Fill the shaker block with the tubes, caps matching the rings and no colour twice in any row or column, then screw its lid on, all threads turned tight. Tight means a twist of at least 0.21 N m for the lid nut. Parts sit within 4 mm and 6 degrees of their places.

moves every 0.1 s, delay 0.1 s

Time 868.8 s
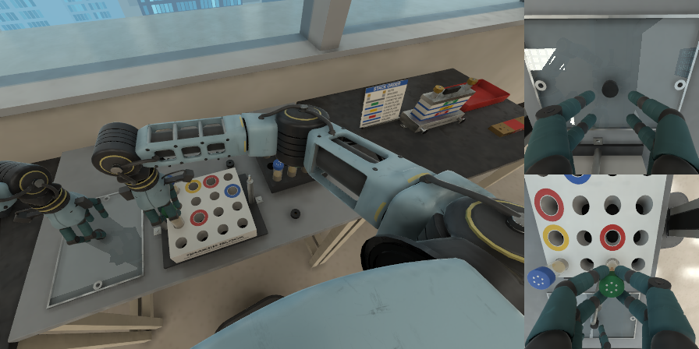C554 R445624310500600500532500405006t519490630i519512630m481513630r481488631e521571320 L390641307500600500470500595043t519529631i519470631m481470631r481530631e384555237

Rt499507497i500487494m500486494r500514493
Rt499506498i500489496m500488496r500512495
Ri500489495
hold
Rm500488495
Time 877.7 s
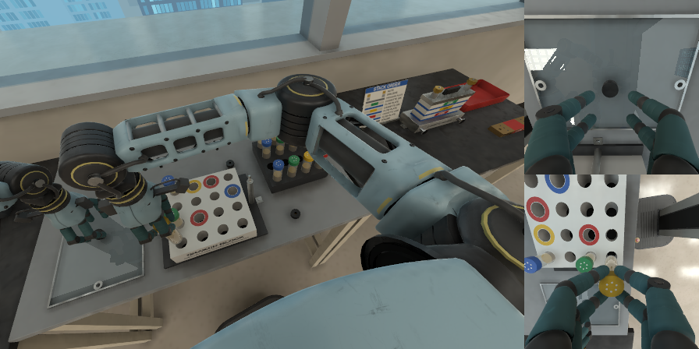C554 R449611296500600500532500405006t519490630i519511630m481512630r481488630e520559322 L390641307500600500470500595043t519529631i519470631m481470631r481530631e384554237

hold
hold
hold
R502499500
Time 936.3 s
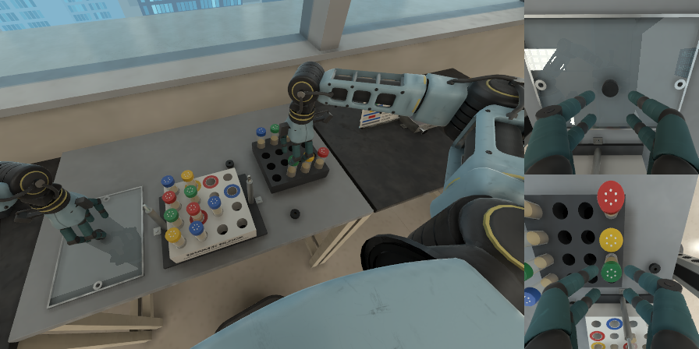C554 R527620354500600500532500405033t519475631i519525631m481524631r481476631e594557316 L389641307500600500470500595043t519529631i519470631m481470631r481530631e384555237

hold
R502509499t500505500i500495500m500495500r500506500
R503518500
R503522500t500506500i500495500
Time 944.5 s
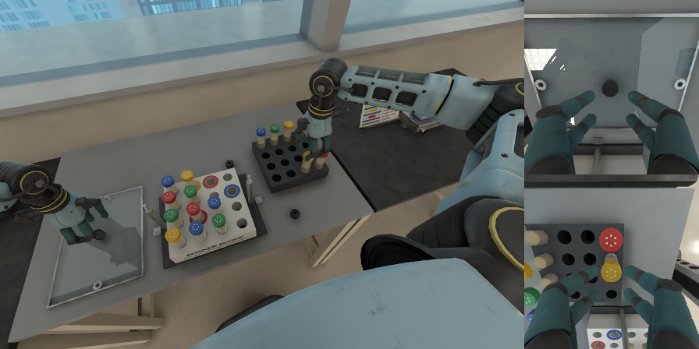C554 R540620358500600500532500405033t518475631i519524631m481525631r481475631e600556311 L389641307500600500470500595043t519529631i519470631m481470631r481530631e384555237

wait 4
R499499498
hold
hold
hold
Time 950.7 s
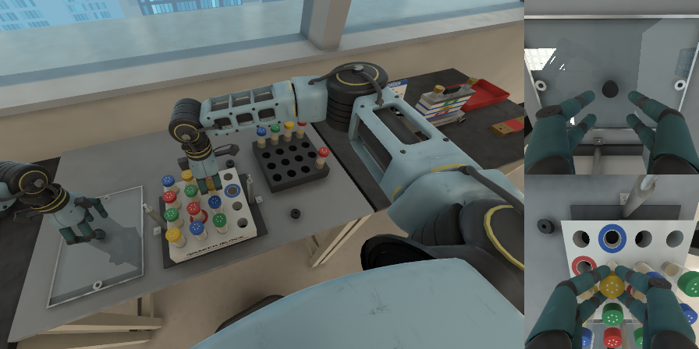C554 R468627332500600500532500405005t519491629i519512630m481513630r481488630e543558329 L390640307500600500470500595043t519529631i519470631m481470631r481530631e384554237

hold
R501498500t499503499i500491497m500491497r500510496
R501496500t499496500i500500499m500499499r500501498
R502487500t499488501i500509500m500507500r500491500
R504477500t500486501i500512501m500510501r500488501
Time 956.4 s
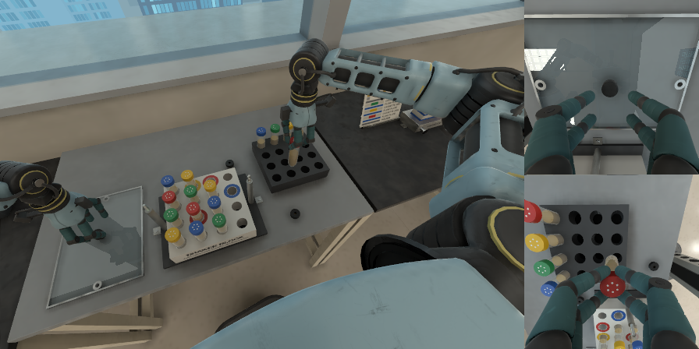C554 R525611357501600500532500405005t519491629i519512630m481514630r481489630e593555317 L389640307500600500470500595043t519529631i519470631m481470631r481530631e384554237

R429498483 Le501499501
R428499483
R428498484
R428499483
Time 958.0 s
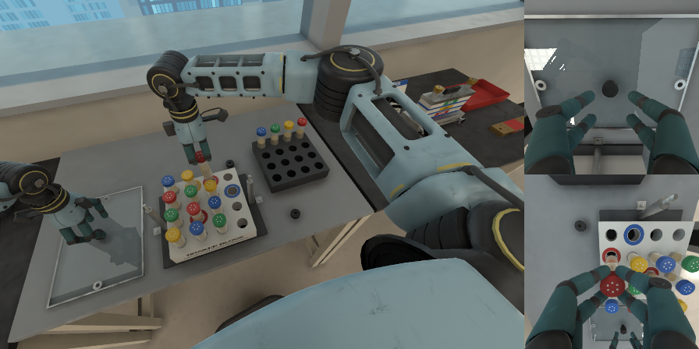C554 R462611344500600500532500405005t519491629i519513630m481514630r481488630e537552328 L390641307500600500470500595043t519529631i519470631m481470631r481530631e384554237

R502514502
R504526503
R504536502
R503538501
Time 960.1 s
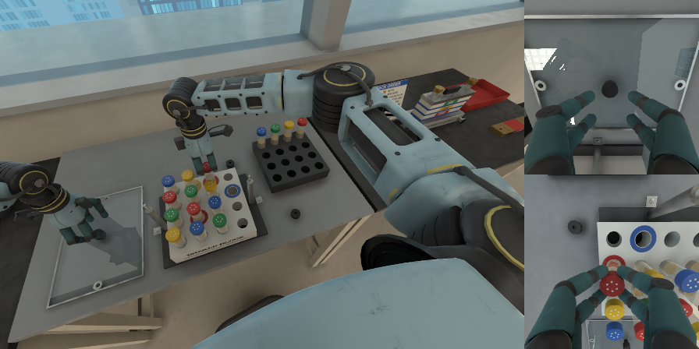C554 R464623346500600500532500405012t519487630i519516630m481517630r481485631e537558328 L390641307500600500470500595043t519529631i519470631m481470631r481530631e384554237

R531483530t499489501i500508501m500509501r500491500
R540493540t499496500m500501500r500496500
R546500547
R548503549t500501500i500499500
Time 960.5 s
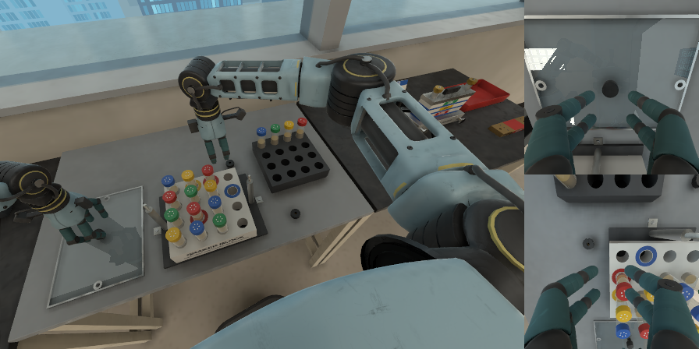C554 R473618356500600500532500405034t518475631i519525631m481526631r481475631e544555329 L390641307500600500470500595043t519529631i519470631m481470631r481530631e384554237

R549504550
R549504549
R548503548
R545503545
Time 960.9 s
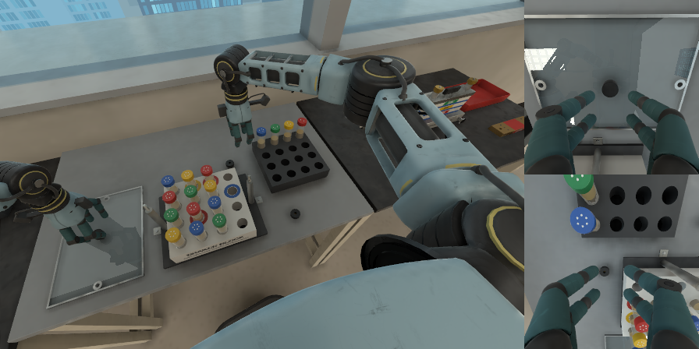C554 R489619373500600500532500405033t518476631i519524631m481525631r481475631e552556330 L390641307500600500470500595043t519529631i519470631m481470631r481530631e384554237

R538503538
R529502529
R517501517
R508500507
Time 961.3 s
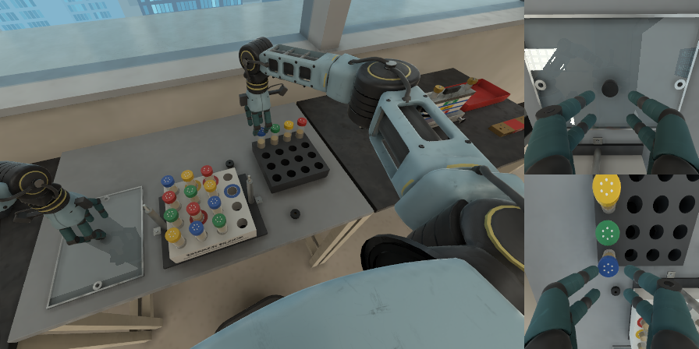C554 R502620385500600500532500405033t518476631i519524631m481525631r481475631e554557330 L389640307500600500470500595043t519529631i519470631m481470631r481530631e384554236

hold
hold
hold
hold
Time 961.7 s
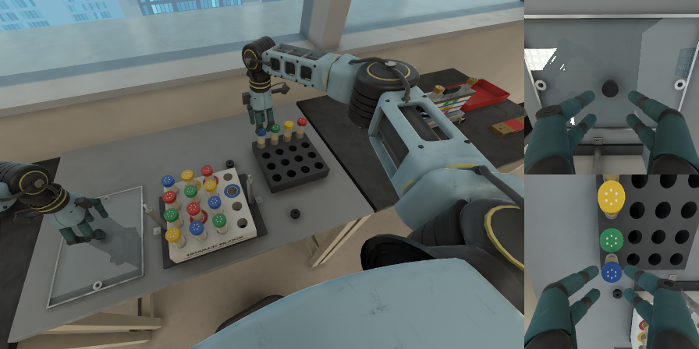C554 R503620387500600500532500405033t518476631i519524631m481525631r481475631e554558330 L390640307500600500470500595043t519529631i519470631m481470631r481530631e384554237

hold
R500499498
hold
hold
hold
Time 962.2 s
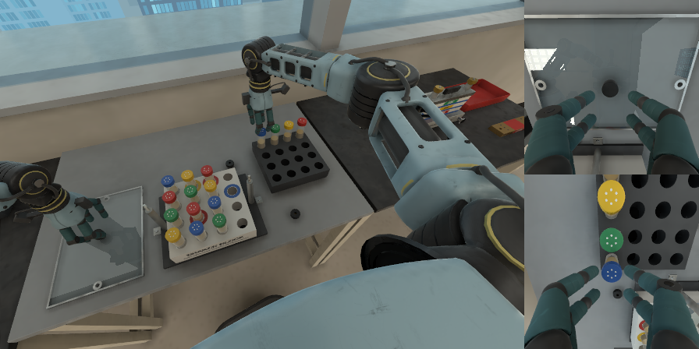C554 R503620386500600500532500405033t518476631i519524631m481525631r481475631e554557330 L390641307500600500470500595043t519529631i519470631m481470631r481530631e384554236

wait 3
R502508499t500504500i500495500m500496500r500504500
R503517499
R504521499t500505500i500495500m500496500
R503518499t500504500i500495500m500496500r500504500
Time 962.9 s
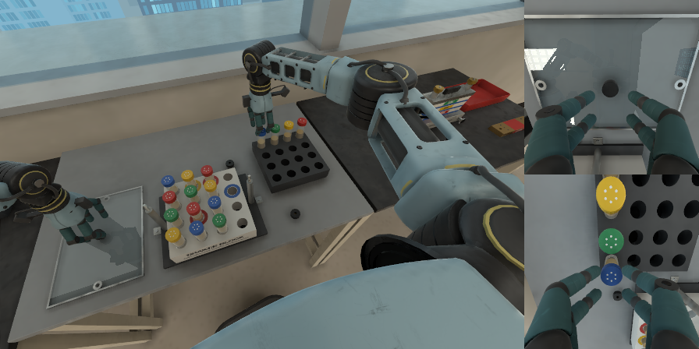C554 R503624387500600500532500405026t518479631i519521631m481522631r481478631e554558330 L390640307500600500470500595043t519529631i519470631m481470631r481530631e384554237

R502511499t500504500i500495500m500496500r500504500
Rt500504500i500495500m500496500
R500502498t500504500i500495500m500496500r500504500
Rt500504500i500495500m500496500r500504500
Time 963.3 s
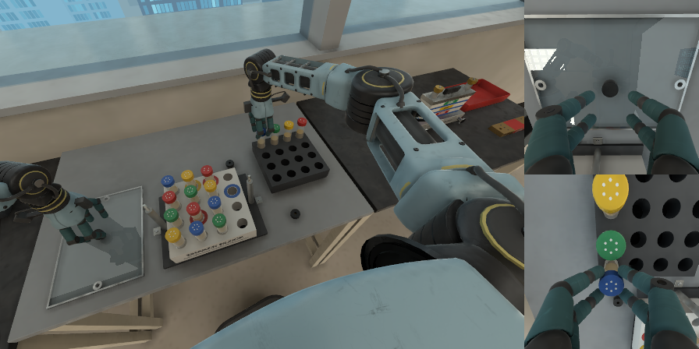C554 R503628387500600500532500405016t518484631i519515631m481518631r481482631e554561330 L390641307500600500470500595043t519529631i519470631m481470631r481530631e384554236

Rt500504500i500495500m500496500
R501498499t500499500i500499500m500496500r500501500
R501490499t500502499i500495498m500496499r500504499
R501479499t500507497i500488495m500490496r500511496
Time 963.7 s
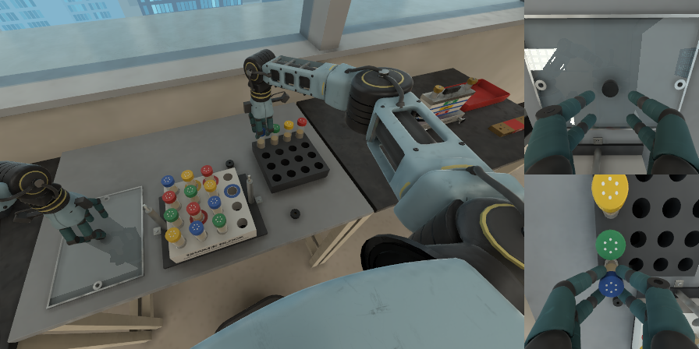C554 R503628387500600500532500405012t518485631i519513632m481515631r481484631e554561330 L389640307500600500470500595043t519529631i519470631m481470631r481530631e384554237

R500465497t500510497i500486494m500488495r500514495
R498457493t500508497m500488495
R493461481e506479500
R487471468t500507497i500487494m500487494r500514494e509484500
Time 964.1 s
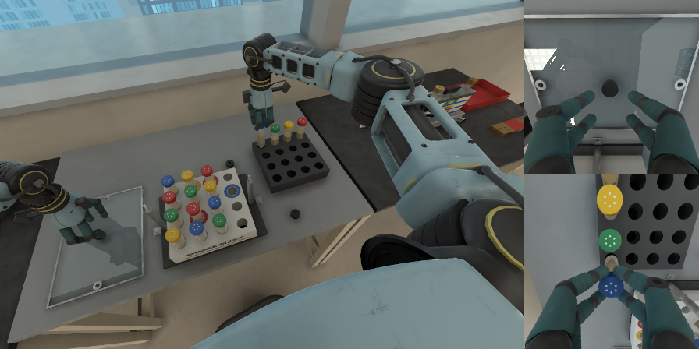C554 R503617386500600500532501405005t519489630i519510630m481514630r481485631e556557330 L390640307500600500470500595043t519529631i519470631m481470631r481530631e384554236

R481484455t500508496i500485492m500485493r500516493e511489499
R477492446t500509496i500483491m500483492r500518492
R475498441i500484492
R474499438
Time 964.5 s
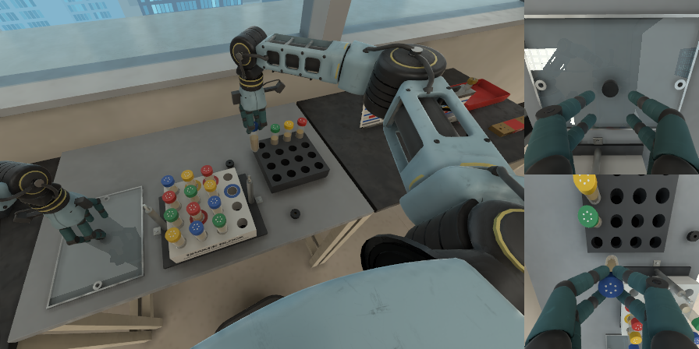C554 R496611372500600501532501405002t519490629i519509630m481513630r481486630e560552329 L390640307500600500470500595043t519529631i519470631m481470631r481530631e384554237

R474499438
R474499438
R475499440
R476500444
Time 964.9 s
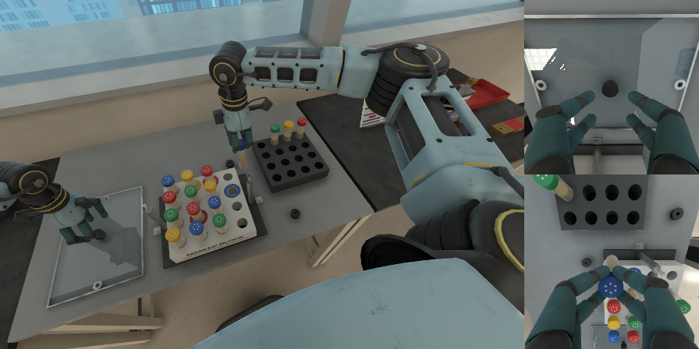C554 R487611352500600501532501405002t519490629i519509630m481513630r481486630e561551329 L390640307500600500470500595043t519529631i519470631m481470631r481530631e384554237

R480500453
R485500464
R492500478
R497499489t499504499i500490496m500490496r500512496
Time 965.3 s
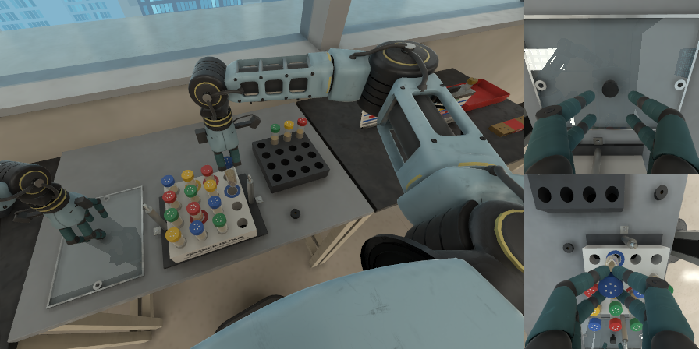C554 R480611337500600501532501405002t519490629i519509630m481513630r481486630e557551330 L390640307500600500470500595043t519529631i519470631m481470631r481530631e384554237

hold
Rt499504498r500512495
R501500499
hold
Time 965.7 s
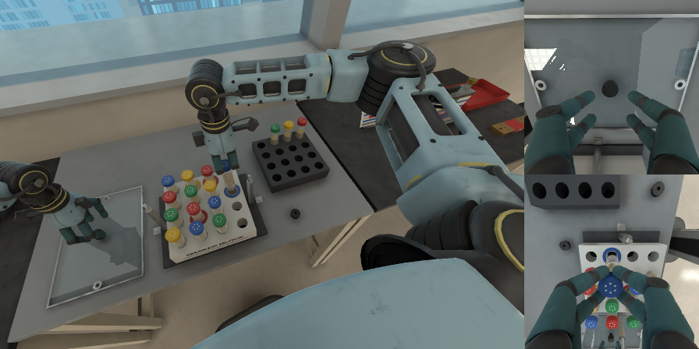C554 R480611336500600500532500405003t519489630i519509630m481513630r481485631e556551330 L390640307500600500470500595043t519529631i519470631m481470631r481530631e384554237

hold
R501509501
R502519502
R503532501
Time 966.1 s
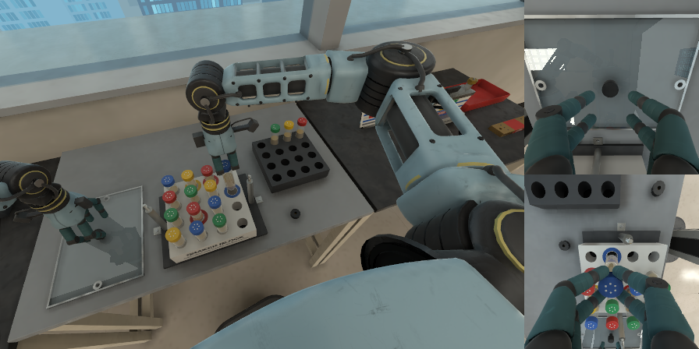C554 R480612336500600500532500405003t519489629i519509630m481513630r481485631e556551330 L390640307500600500470500595043t519529631i519470631m481470631r481530631e384554237

R505538499
R505537498t500506498i500489495m500488495r500513495
R504529498t500507497i500487493m500486494r500515493
R502517499t500508496i500485492m500485493r500517492
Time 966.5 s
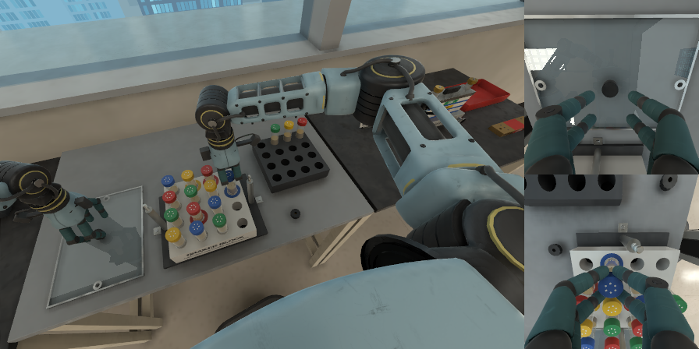C554 R481625336500600500532500405003t519490629i519509630m481513630r481485631e556557330 L390640307500600500470500595043t519529631i519470631m481470631r481530631e384554237

Rt499509496i500484492m500484493r500518492
Rt499505499i500490496m500490496r500512496
Rt499504499
hold
Ri500490495r500512495
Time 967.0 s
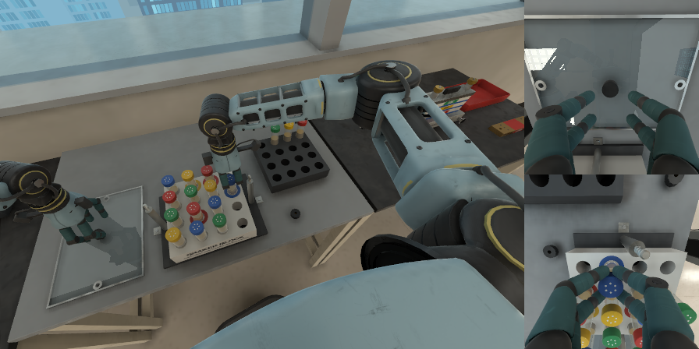C554 R481627336500600500532500405003t519490630i519509630m481513630r481485631e556558330 L390640307500600500470500595043t519529631i519470631m481470631r481530631e384554237

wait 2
R501498499t500500499i500496497m500495497r500507497
R501496499t500492501i500507500m500504500r500498500e499496500
R502486499t500487501i500514501m500510501r500491500e500490501
R502476500t499487502i500515502m500511502r500490501
R505463505i500513501m500510501
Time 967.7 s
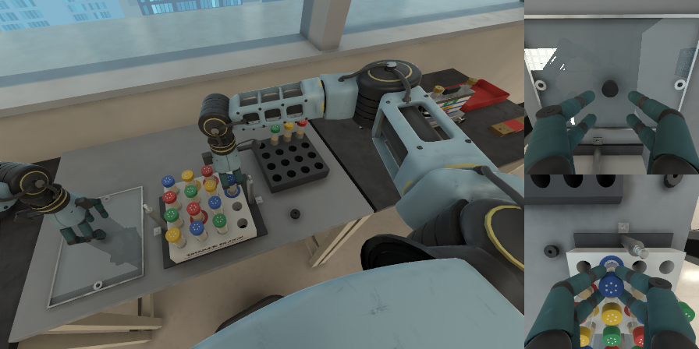C554 R481627336500600500532500405015t519483630i519514630m481516630r481483630e556557330 L390641307500600500470500595043t519529631i519470631m481470631r481530631e384554237

R508458512i500506500m500505500r500496500
R517467526t500499500i500502500r500499500
R525482539
R532497551m500499500
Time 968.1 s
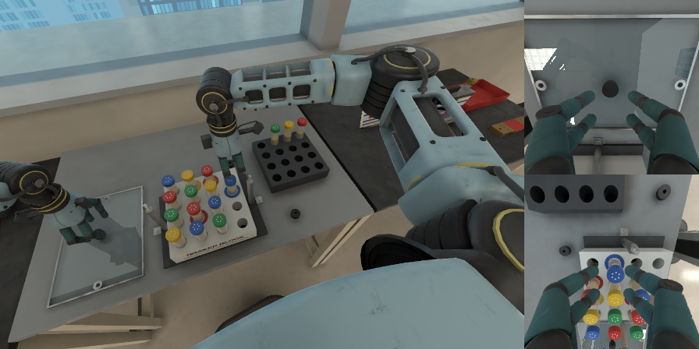C554 R483614340500600500532500405034t518475631i519525631m481525631r481475631e559552330 L390641307500600500470500595043t519529631i519470631m481470631r481530631e384554237

R535505556
R537509558
R537510558
R537511558
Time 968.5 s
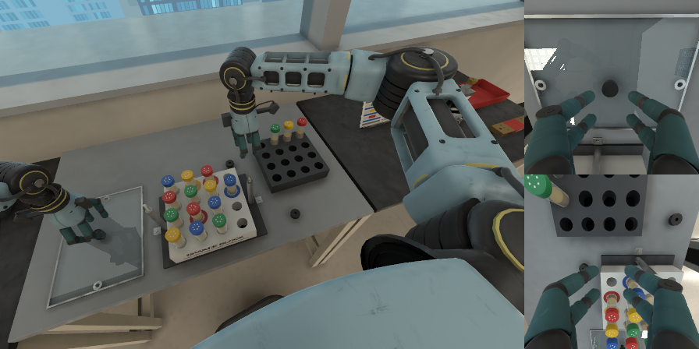C554 R495614359500600499532500405034t518475631i519525631m481524631r481475631e566553328 L389641307500600500470500595043t519529631i519470631m481470631r481530631e384554237

R537511558
R536510557
R534510554
R529508545
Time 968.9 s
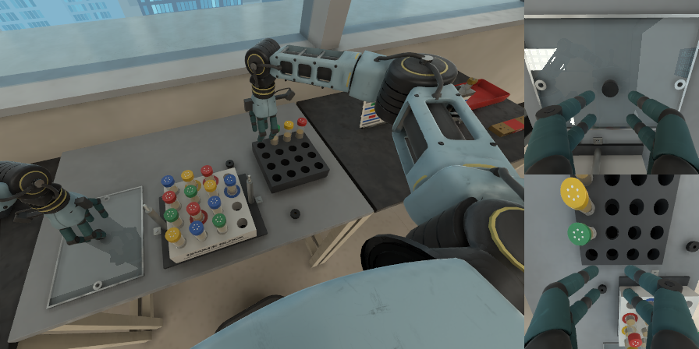C554 R508618379500600499532499405034t518475631i519525631m481524631r481475631e565556329 L389641307500600500470500595043t519529631i519470631m481470631r481530631e384554237

R522506534
R513503520
hold
hold
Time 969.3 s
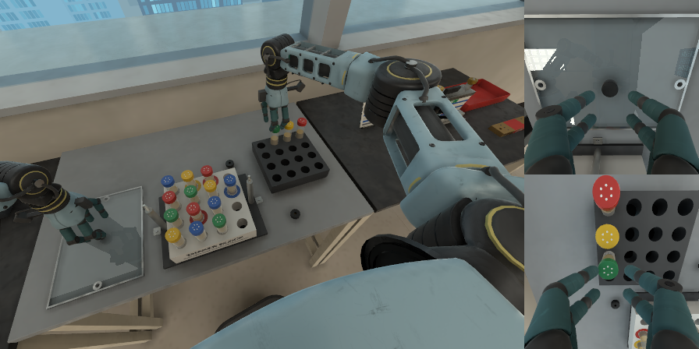C554 R515620389500600499532499405034t518475631i519525631m481524631r481475631e562557329 L389641307500600500470500595043t519529631i519470631m481470631r481530631e384554236

hold
hold
R502509501t500506500i500495500m500496500r500505500
R504518503
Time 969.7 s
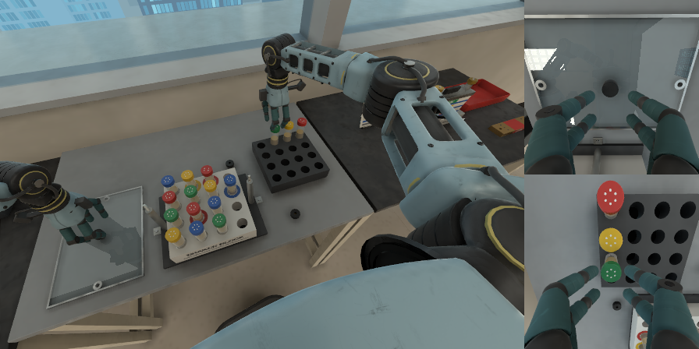C554 R515621391500600500532500405032t518476631i519524631m481524631r481476631e561557329 L389641307500600500470500595043t519529631i519470631m481470631r481530631e384554237

R504522503t500506500i500495500m500496500r500505500
R503519501t500506500i500495500m500496500r500505500
R501511500t500506500i500495500m500496500r500505500
R501506498t500506500i500495500m500496500r500505500
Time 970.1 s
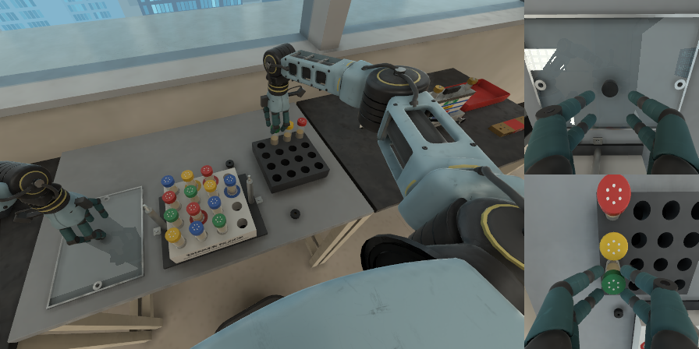C554 R516627392500600500532500405019t518483631i519519631m481519631r481481631e560560329 L389641307500600500470500595043t519529631i519470631m481470631r481530631e384554236

Rt500506500i500495500m500496500r500505500
Rt500506500i500495500m500496500r500505500
R500500499t500500499i500499500m500501500r500505500
R500499499t500503498i500495498m500496498r500504498
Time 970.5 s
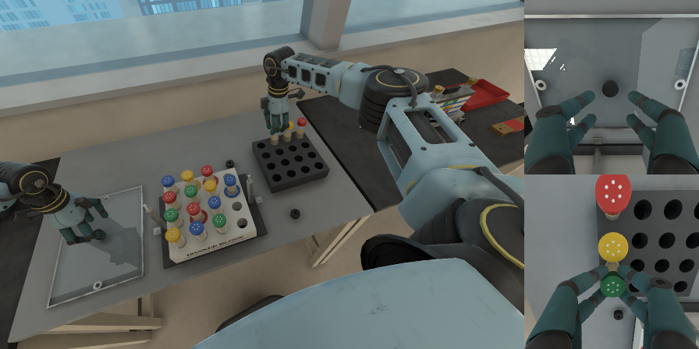C554 R516628392500600500532500405010t518489632i519515632m481517631r481486631e560561329 L389641307500600500470500595043t519529631i519470631m481470631r481530631e384554237

R500490499t500508496i500488495m500488495r500510495
R500478498t500513494i500481491m500480492r500516492
R499463497t500513494i500481491r500518491
R496456493t500511495
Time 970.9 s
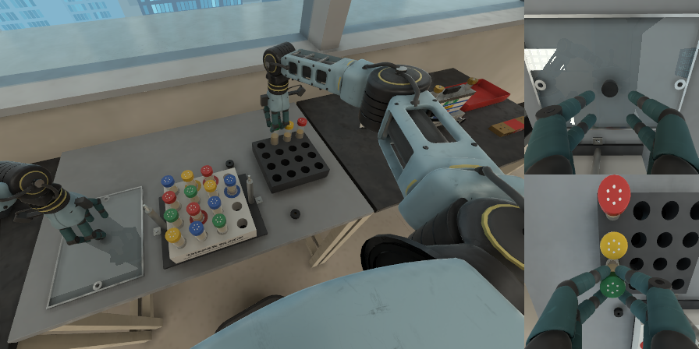C554 R516624391500600500532500405004t519492630i519512630m481515630r481488630e560559329 L390641307500600500470500595043t519529631i519470631m481470631r481530631e384554236

R487461483
R476472472r500517492
R465485461e500489499
R459493454
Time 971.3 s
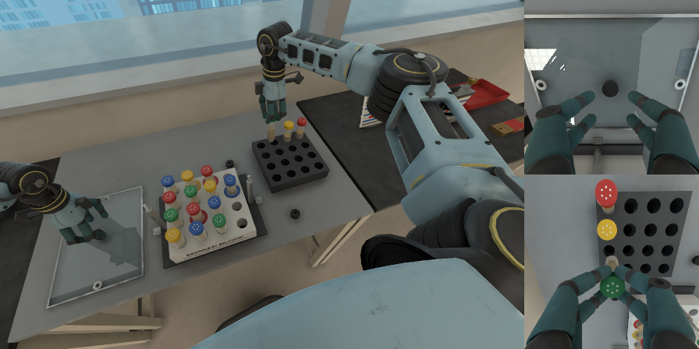C554 R510612386500600501532501405003t520493629i519512630m481514630r481488630e562554329 L389640307500600500470500595043t519529631i519470631m481470631r481530631e384554237

R456497450
R455499448
R454499448
R454499448
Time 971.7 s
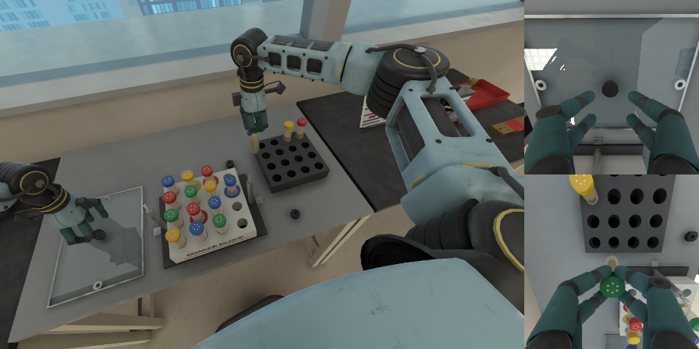C554 R494611368500600501532501405003t520493629i519512630m481514630r481488630e560552329 L390641307500600500470500595043t519529631i519470631m481470631r481530631e384554237

R456499450
R458499453
R466499461
R474499469t499507497i500486494m500486494r500514494
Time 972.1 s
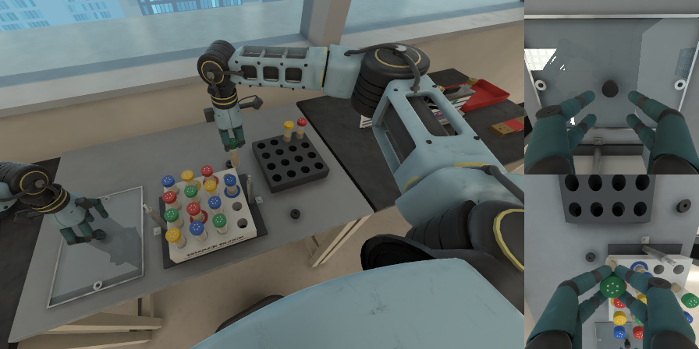C554 R481611355500600501532501405003t520493629i519512630m481514630r481488630e554552330 L390641307500600500470500595043t519529631i519470631m481470631r481530631e384554237

R485499482t499506498i500488495m500488495r500513495
Ri500489496m500489496r500512496
R499499497r500512495
hold
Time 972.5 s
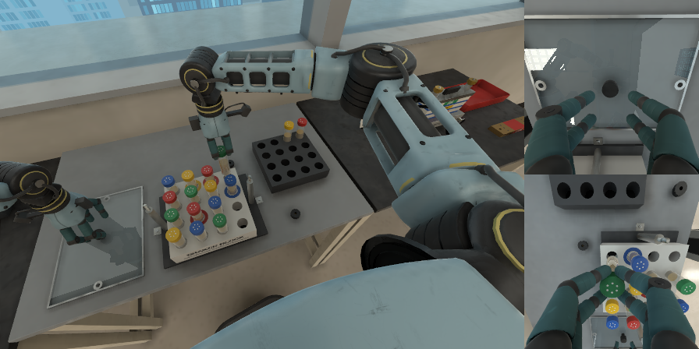C554 R475611349500600500532500405003t519492630i519512630m481514630r481487631e549552330 L390641307500600500470500595043t519529631i519470631m481470631r481530631e384554237

hold
R502509500
R502520500
R502533500
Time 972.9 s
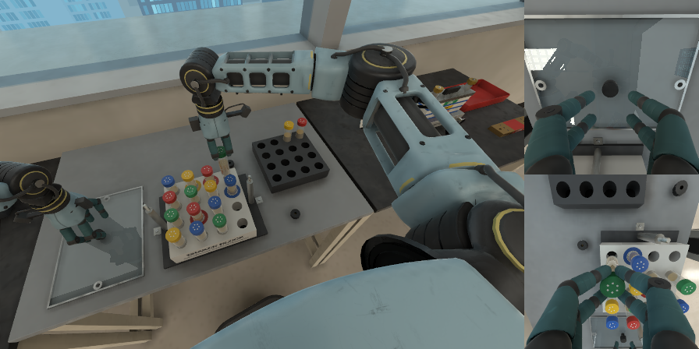C554 R475612349500600500532500405003t519492630i519512630m481515630r481487631e549552330 L390641307500600500470500595043t519529631i519470631m481470631r481530631e384554237

R502539500
R502537499t499507497i500488494m500487495r500513494
R501529499t499508496i500486493m500485494r500515493
R501517499t499509496i500484493m500483493r500517492
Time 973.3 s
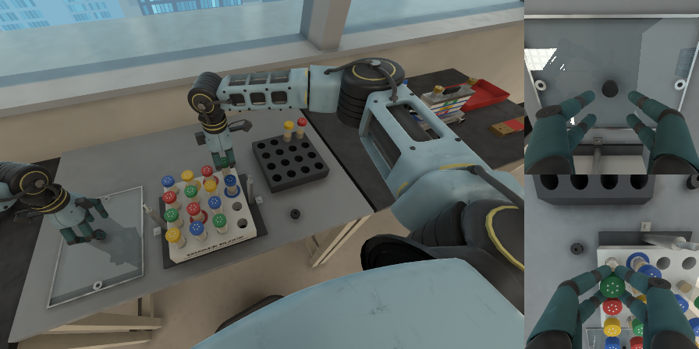C554 R476625349500600500532500405003t519492630i519512630m481515630r481488631e549557330 L390641307500600500470500595043t519529631i519470631m481470631r481530631e384554237

Ri500484493
R501502499t499509496
Ri500484492m500483492
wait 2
R500498499t499507497i500486494m500485494r500515493
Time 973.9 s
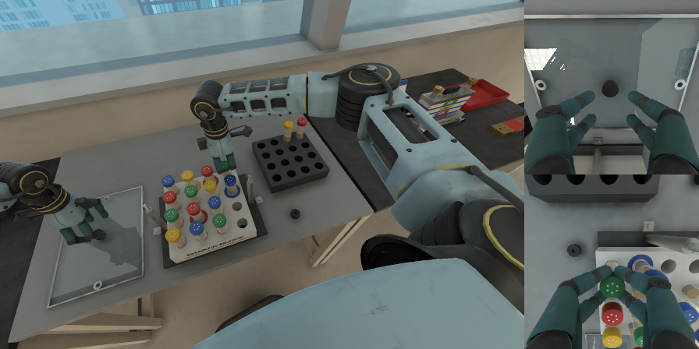C554 R475628349500600500532500405002t519493630i519511630m481514630r481488630e548559330 L390641307500600500470500595043t519529631i519470631m481470631r481530631e384554237

R501496499t499498499i500497498m500495498r500505497
R501486499t499487501i500509501m500506500r500493500
R503477501t499484501i500513501m500510500r500489500
R511472508t499484502i500514502m500511501r500488501e507485501 Le501501501
R521474517t500492501i500510501r500492501
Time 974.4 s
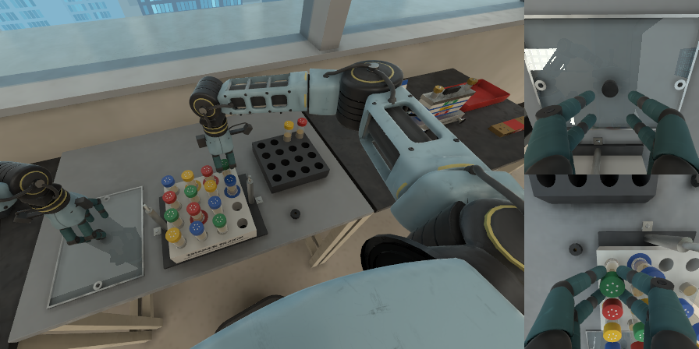C554 R476624349500600500532500405018t519483630i519517630m481518630r481483630e549557330 L390641307500600500470500595043t519529631i519470631m481470631r481530631e384554237

R534483529t500498500i500504500m500503500r500497500
R544492538
R550499545i500499500m500499500
R553502547
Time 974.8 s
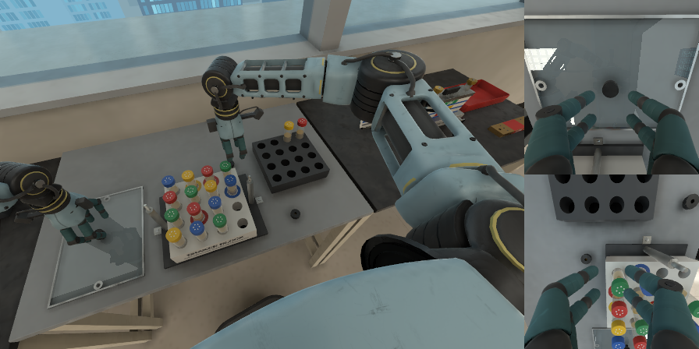C554 R487618359500600500532500405034t518475631i519525631m481525631r481476631e559554330 L390641307500600500470500595043t519529631i519470631m481470631r481530631e384555237

R553503547
R553503546
R553503546
R552503546
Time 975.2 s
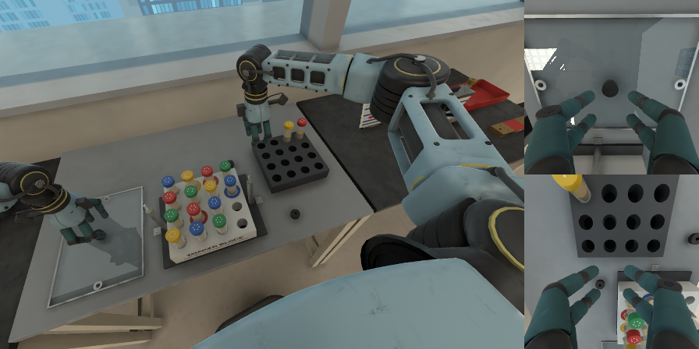C554 R502619373500600500532500405033t518476631i519525631m481524631r481476631e565555329 L389641307500600500470500595043t519529631i519470631m481470631r481530631e384555237

R552503545
R549502543
R541502535
R531501527
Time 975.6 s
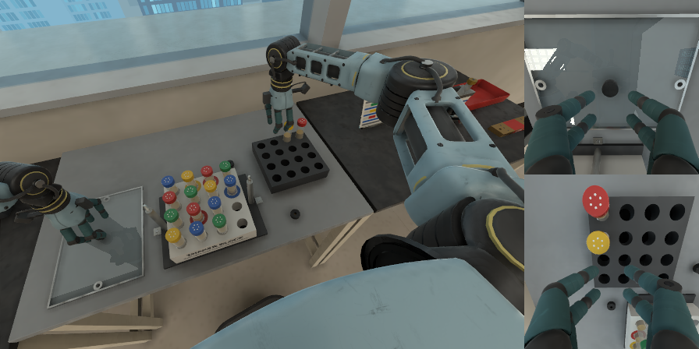C554 R521620390499600499532500405033t518476631i519524631m481524631r481476631e567557328 L389641307500600500470500595043t519529631i519470631m481470631r481530631e384555237

R518500515
hold
hold
hold
